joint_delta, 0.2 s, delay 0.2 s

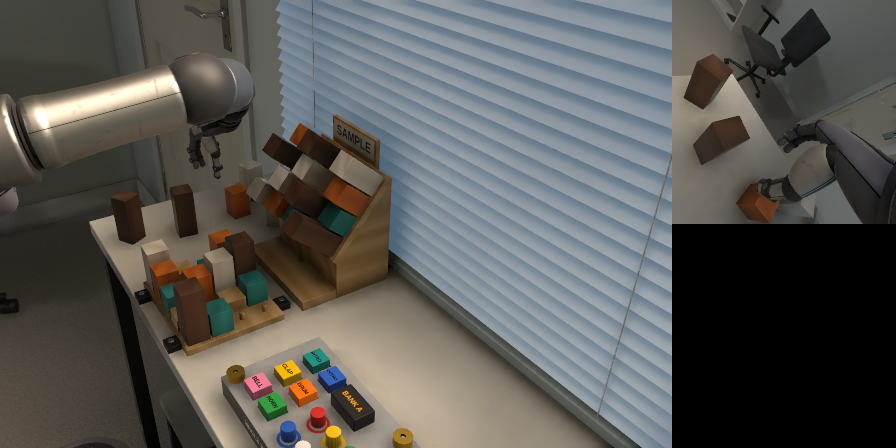R joints 99 12 64 79 -43 -42 -56, 475 130 836, 1 0 -100, -16 99 0, 49, tips 13 8 104, 20 70 105, 5 70 105, -8 33 55. Torso joints 706. Base. Camera 49 -951 1390, 48 71 -51, 83 -56 0

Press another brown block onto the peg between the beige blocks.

R571514491701486548537499t500500500i500500500m500500500r500500500
